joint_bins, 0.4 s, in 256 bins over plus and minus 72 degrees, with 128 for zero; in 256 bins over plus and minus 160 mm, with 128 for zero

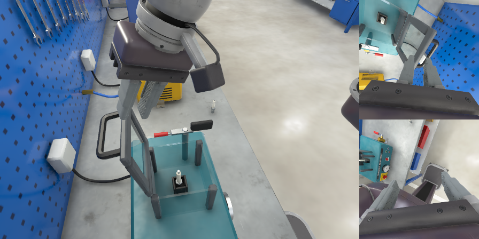R joints -17 -8 -7 147 34 38 143, 273 -41 1379, 12 40 -91, 50 -81 -29, 94. L joints 85 10 19 107 0 20 -69, 98 629 1328, 4 42 -91, -28 88 39, 24. Torso joints 998. Camera -150 596 1547, 69 -11 -72, -17 -99 -1

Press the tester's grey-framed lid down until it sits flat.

129 128 128 128 128 128 127 255 129 143 122 109 128 143 103 64 128
